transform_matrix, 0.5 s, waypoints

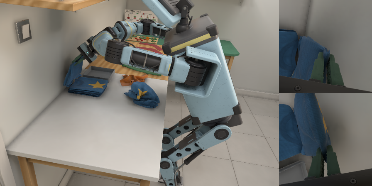R 705 -139 202, 72 29 -63, 66 -1 75, 7. L 704 -1 198, 74 18 -65, 66 -1 75, 8. Base. Camera 189 1123 691, 9 -87 -49, -98 -15 9
right matrix: -0.210 0.664 0.717 0.705 0.957 -0.011 0.291 -0.139 0.202 0.747 -0.633 0.202; gripper: 0.007
left matrix: -0.128 0.664 0.737 0.704 0.984 -0.006 0.176 -0.001 0.121 0.748 -0.653 0.198; gripper: 0.008
base: 0.000 0.000 0.000

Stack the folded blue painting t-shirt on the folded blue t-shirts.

right matrix: -0.206 0.674 0.710 0.591 0.957 -0.013 0.290 -0.142 0.205 0.739 -0.642 0.098; gripper: 0.004
left matrix: -0.135 0.673 0.728 0.590 0.984 0.002 0.180 -0.003 0.120 0.740 -0.662 0.095; gripper: 0.005
